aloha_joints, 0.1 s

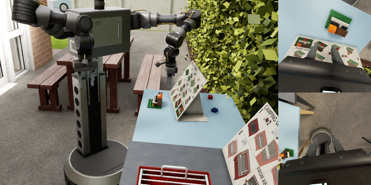R joints 120 47 -116 136 -73 11 12, 394 -300 317, 0 0 -100, -28 -96 0, 46. L joints 99 44 -122 130 -65 -11 -138, 390 293 179, 0 0 -100, -77 64 0, 44. Torso joints 789. Base. Camera 1474 -885 804, -70 60 -40, 64 77 3
[1.730, 0.763, -2.132, 2.261, -1.142, -0.188, -2.410, 0.40, 2.095, 0.817, -2.030, 2.369, -1.277, 0.199, 0.213, 0.42, 0.789, 0.000, 0.000, 0.000]

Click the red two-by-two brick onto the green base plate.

[1.825, 0.797, -2.096, 2.140, -1.188, -0.028, -2.430, 0.40, 2.095, 0.818, -2.030, 2.369, -1.277, 0.199, 0.212, 0.42, 0.789, 0.000, 0.000, 0.001]
